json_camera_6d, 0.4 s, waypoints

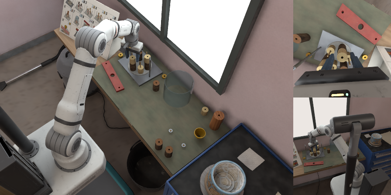R -78 -222 1520, -1 55 84, -91 -35 22, 52. Base. Camera 1285, 0 -55 -84
{"arm": {"position": [-0.078, -0.222, 1.520], "rotation": [-0.414, 0.760, -0.502, -0.910, -0.351, 0.219], "gripper": 0.052}, "base": [0.000, 0.000, 0.000]}

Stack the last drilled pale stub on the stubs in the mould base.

{"arm": {"position": [-0.058, -0.251, 1.442], "rotation": [-0.437, 0.757, -0.485, -0.899, -0.369, 0.235], "gripper": 0.052}, "base": [0.000, 0.000, 0.000]}
